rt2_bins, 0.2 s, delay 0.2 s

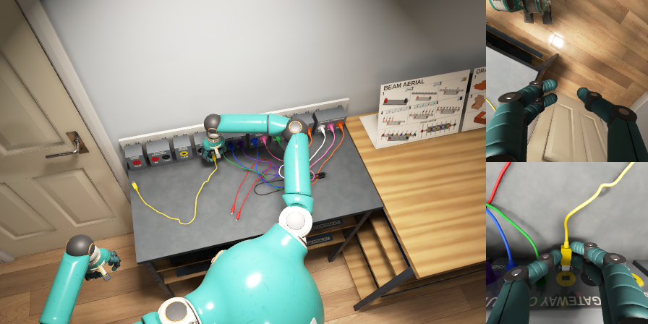R 551 -246 75, 5 2 -100, 35 94 4, 10, tips 0 -15 145, 12 13 147, -12 11 146. L 381 329 147, 0 -1 -100, 1 100 -1, 28, tips 0 23 145, 12 -22 146, -12 -22 146. Base. Camera -154 212 1384, 39 -35 -85, -64 -77 2

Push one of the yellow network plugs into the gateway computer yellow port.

0 128 128 128 128 128 128 255 128 128 128 128 128 128 128 128 128 128 128 128 128 128 128 199 128 128 128 128 128 128 128 128 128 128 128 128
